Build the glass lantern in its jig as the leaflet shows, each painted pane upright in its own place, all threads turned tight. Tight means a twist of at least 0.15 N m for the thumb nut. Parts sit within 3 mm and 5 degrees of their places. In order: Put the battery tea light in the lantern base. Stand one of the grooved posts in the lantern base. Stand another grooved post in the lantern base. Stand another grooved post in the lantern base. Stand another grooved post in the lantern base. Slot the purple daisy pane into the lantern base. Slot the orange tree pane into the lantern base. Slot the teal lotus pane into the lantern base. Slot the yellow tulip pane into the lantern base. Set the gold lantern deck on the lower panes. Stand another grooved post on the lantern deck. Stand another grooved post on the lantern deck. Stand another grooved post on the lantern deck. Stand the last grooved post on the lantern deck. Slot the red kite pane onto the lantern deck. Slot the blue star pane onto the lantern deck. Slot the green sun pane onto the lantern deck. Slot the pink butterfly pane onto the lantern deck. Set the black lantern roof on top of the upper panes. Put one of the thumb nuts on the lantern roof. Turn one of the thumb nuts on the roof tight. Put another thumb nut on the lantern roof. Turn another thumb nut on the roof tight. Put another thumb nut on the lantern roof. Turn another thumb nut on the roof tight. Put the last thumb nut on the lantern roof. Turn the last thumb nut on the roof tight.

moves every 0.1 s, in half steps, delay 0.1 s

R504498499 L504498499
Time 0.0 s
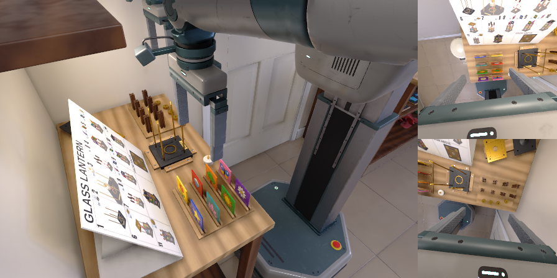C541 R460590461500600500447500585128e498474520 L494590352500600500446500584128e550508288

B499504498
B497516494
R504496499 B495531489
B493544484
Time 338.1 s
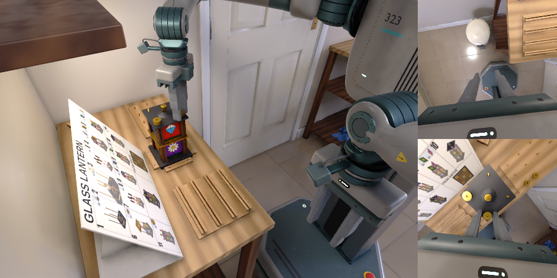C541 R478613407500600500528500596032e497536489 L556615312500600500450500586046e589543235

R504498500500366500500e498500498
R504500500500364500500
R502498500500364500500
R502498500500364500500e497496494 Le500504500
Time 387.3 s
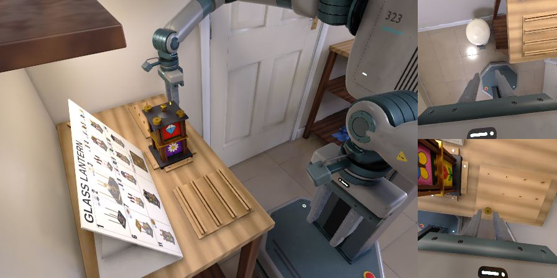C541 R465644457500600500450500586034e519545515 L556615312500600500450500586046e589543234

hold
hold
R502498500
hold
hold
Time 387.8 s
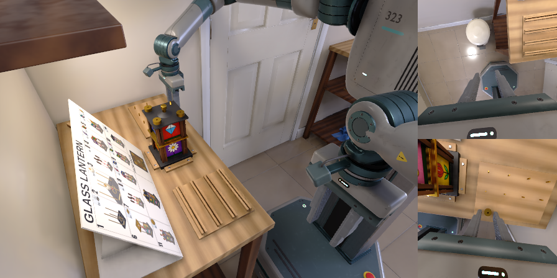C541 R465646457500600500450500586034e518545515 L556615312500600500450501586046e589543235

hold
R504514502
R504528504
R506538504
R504538502
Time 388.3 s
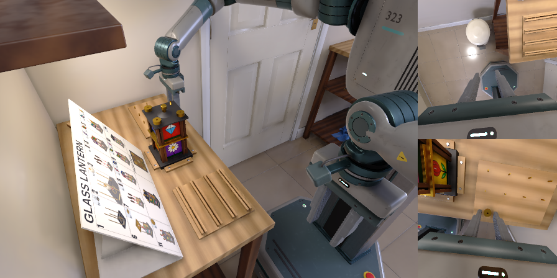C541 R466650457500600500450500586034e518546514 L556615312500600500450500586046e589543235

R502526502500500500500
R502512500
hold
hold
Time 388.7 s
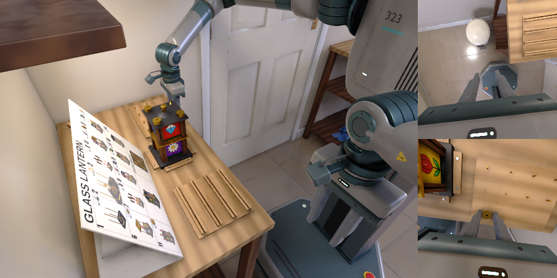C541 R466654458500600500450500586034e517547514 L556615312500600500450501586046e589543235

R502498498500500500483
hold
hold
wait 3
R502472500500500500490
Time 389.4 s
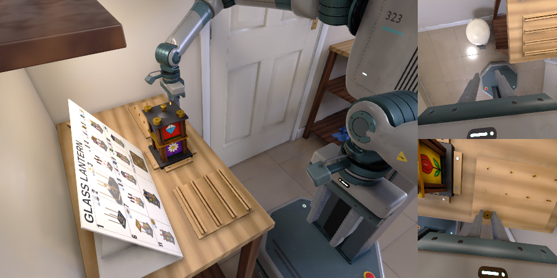C541 R466654458500600500450500586024e517547513 L556615312500600500450501586046e589543235

R502446498
R503410488
R506386476e507470511
R507374460e496468500
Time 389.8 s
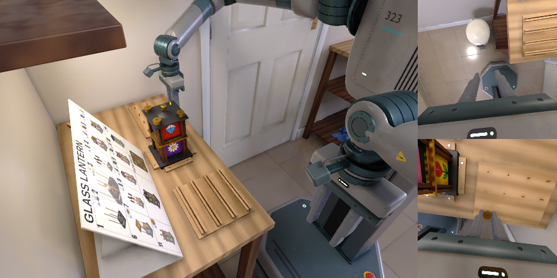C541 R466642456500600500450500586023e519544516 L556615312500600500450501586046e589543234

R508370447
R509372437
R508374430
R508378424
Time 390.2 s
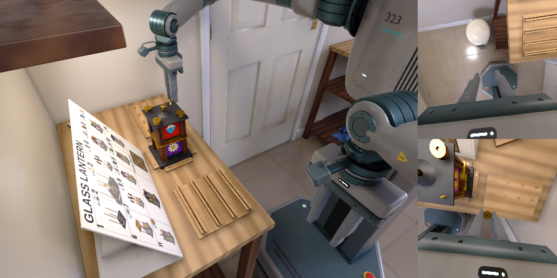C541 R467621446500600500450500586023e517540514 L556615312500600500450501586046e589543234

R511388419
R512414405
R512446399e441470433
R509478412e449480440
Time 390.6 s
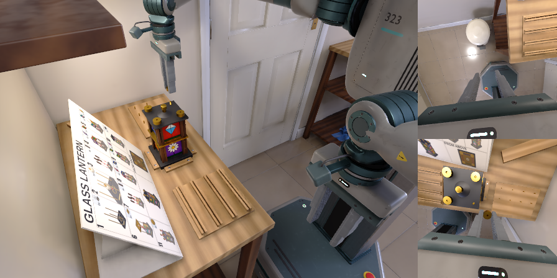C541 R468606434500600500450500586023e512536509 L556615312500600500450501586046e589543235

R509498435
R507514464
R505520484
hold
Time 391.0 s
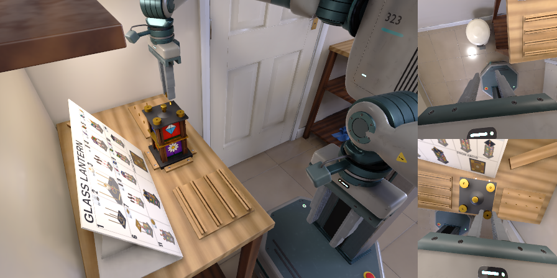C541 R469607423500600500450500586023e505534500 L556615312500600500450500586046e589543235

R502506498
hold
hold
hold
hold
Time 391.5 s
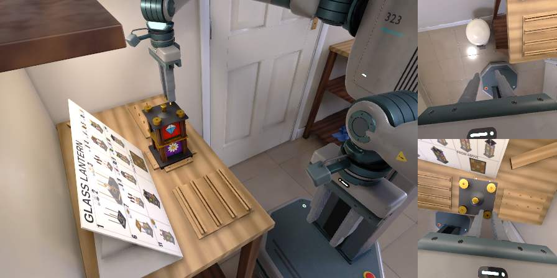C541 R468608423500600500450500586023e504535500 L556615312500600500450501586046e589543235

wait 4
R504500498
R504504498
R504506500
R504508500
R504508500
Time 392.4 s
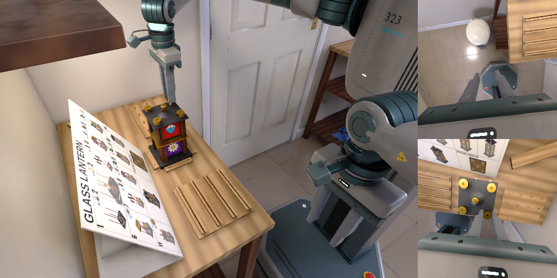C541 R469609423500600500450500586023e504535500 L556615312500600500450500586046e589543235

R504510500
R502510498
R502510498
R502506498
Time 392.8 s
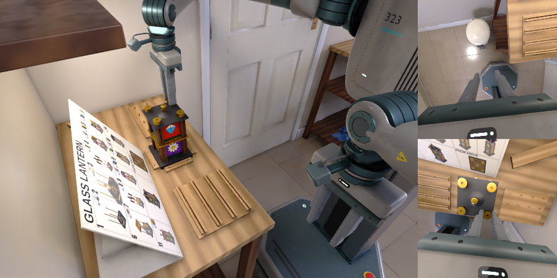C541 R469611423500600500450500586023e504536500 L556615312500600500450501586046e589543235

hold
hold
R502500500500540500500
R502500498500580500500
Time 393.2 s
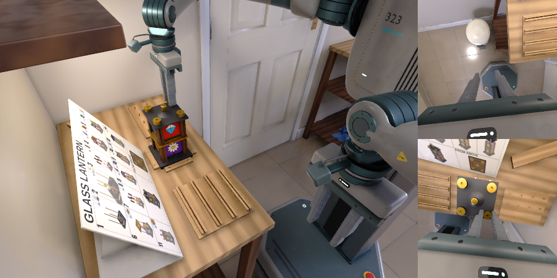C541 R469612423500600500454500589023e504536500 L556615312500600500450500586046e589543235

R502500498500610500500e496502496
R502500498500622500500
R502500498500626500500
R502500498500626500500e498500498
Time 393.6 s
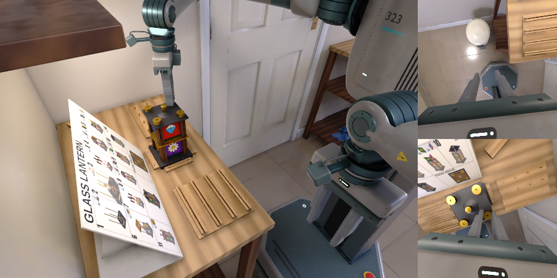C541 R469612423500600500518500598023e504536500 L556615312500600500450501586046e589543235

R502500500500626500500
R502500500500626500500
R502500500500626500500e497496494
R502500500500624500500
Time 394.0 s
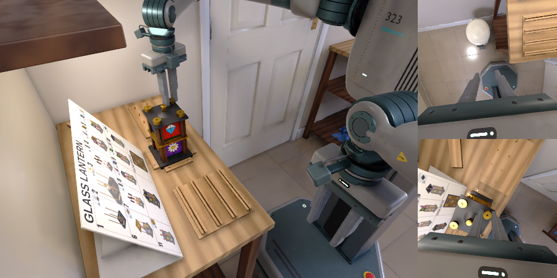C541 R469612423500600500573500568023e504536500 L556615312500600500450500586046e589543235

R502500500500624500500
R502500500500618500500
R502500500500586500500
hold
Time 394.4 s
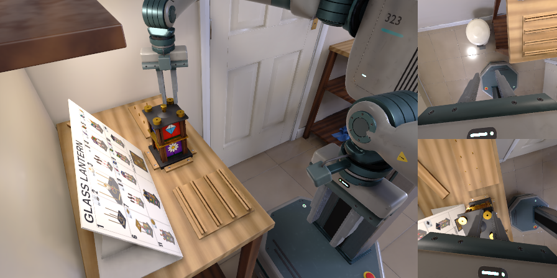C541 R469612423500600500600500499023e504536500 L556615312500600500450500586046e589543235

hold
hold
hold
R502500500500500500500
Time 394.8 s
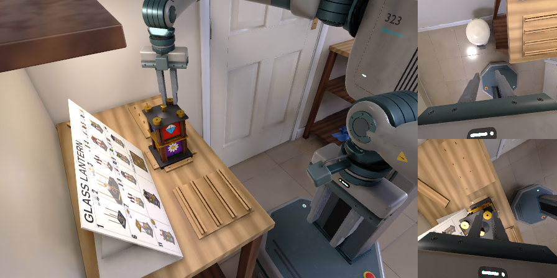C541 R469612423500600500600500492023e504536500 L556615312500600500450500586046e589543235

hold
R502500500500476500510
R502500500500430500509e498496498
R502500500500390500500
R502498498500368500500
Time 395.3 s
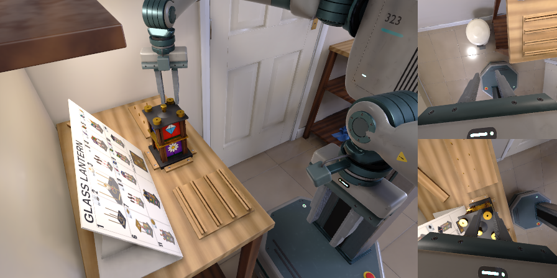C541 R468612423500600500597500522032e504536500 L556615312500600500450501586046e589543235

R504496498500360500500
R504496498500358502500e497496494
R504498500500358502500
R502498500502358502500
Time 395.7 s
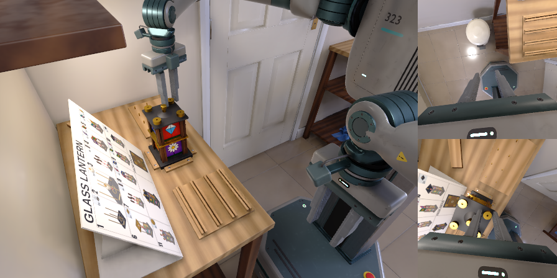C541 R469612423500600500551500586032e505536500 L556615312500600500450500586046e589543235

R502498500502358500500
R502496498502356500500e496498496
R502498498502358500500
R502496498500358500500
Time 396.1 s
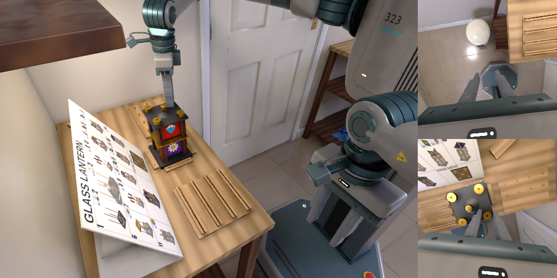C541 R468612423500600500481500598032e504536500 L556615312500600500450501586046e589543235

R504496498500358500500
R504496500500358500500e498498498
R504498500502356500500
R502498500502356502500
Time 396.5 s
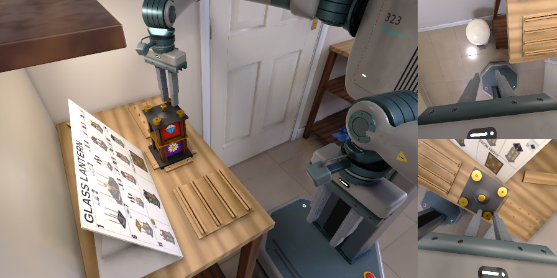C541 R469612423500600500410500543032e504536500 L556615312500600500450501586046e589543235

R502498498500358502500
R502498500500358500500e497498494
R502498500500358500500
R502496500500358500500
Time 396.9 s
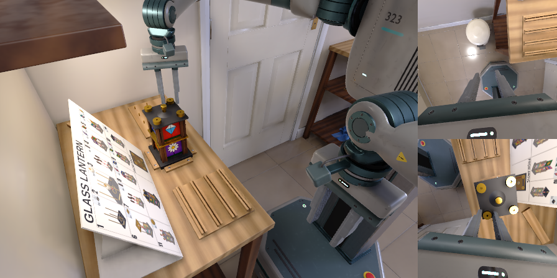C541 R469612423500600500404500472032e504537500 L556615312500600500450500586046e589543235

R504496498500358502500
R502496498500358502500e497494494
R504498498500356502500
R502498500502356500500
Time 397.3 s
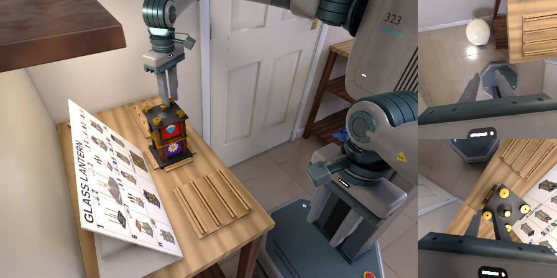C541 R469612423500600500465500406032e504536500 L556615312500600500450501586046e589543235

R502498500502358500500
R502498500500358500500
R502496498500358500500e498496498
R504496500500358500500
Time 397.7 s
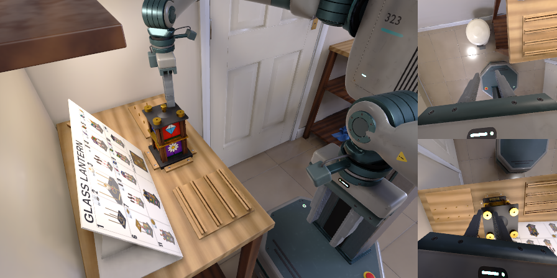C541 R468612423500600500536500407032e504536500 L556615312500600500450500586046e589543235

R504496498500382500500
R502498498500426500500
hold
R502498500
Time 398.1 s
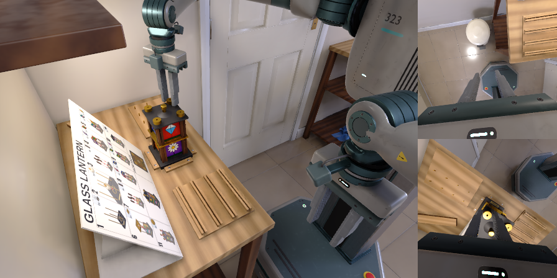C541 R469612423500600500584500445032e504536500 L556615312500600500450500586046e589543235

hold
hold
R502498498500546502482
R502498498500592500500
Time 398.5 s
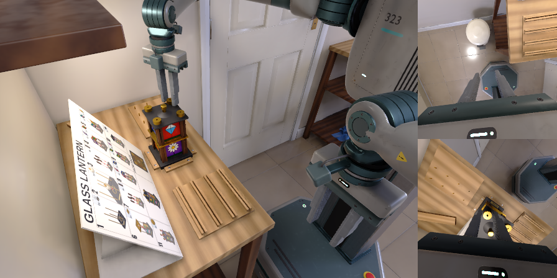C541 R469612423500600500581500441032e504536500 L556615312500600500450501586046e589543235

R502498498500626500500e496500496
R502498500500638500500
R502498500500642500500
R504498498500642500500e498498498
